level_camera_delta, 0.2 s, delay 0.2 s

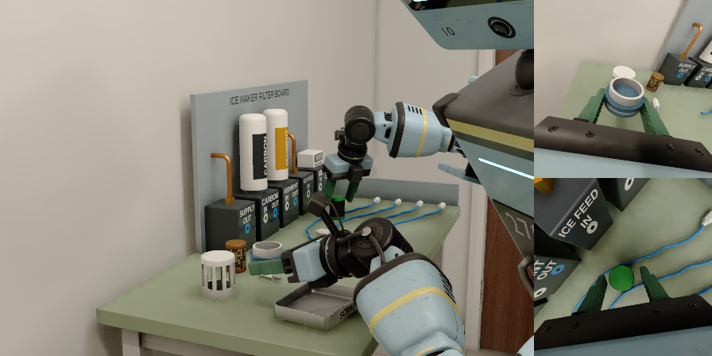R 171 360 1526, -19 92 35, 88 -1 48, 56. L -2 335 974, -77 28 58, 60 -1 80, 57. Base. Camera 412, 0 20 98, 100 1 0

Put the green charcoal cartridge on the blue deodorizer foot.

R496514506500500500497 L500500500500500500490 B500500500
